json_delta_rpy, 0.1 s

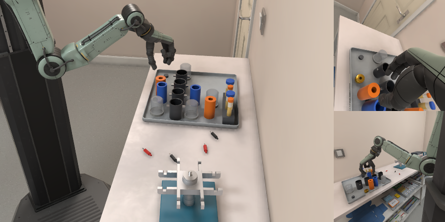R 175 478 161, 14 2 -99, -17 99 0, 50, tips 19 22 149, 31 91 150, 8 90 149, -13 48 80. Base. Camera 1317 -233 883, -68 44 -58, 54 84 0

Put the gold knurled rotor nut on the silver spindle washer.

{"arm": {"position": {"x": -15.3, "y": 7.7, "z": -12.4}, "rotation": {"roll": 0.2, "pitch": -0.6, "yaw": 3.7}}}
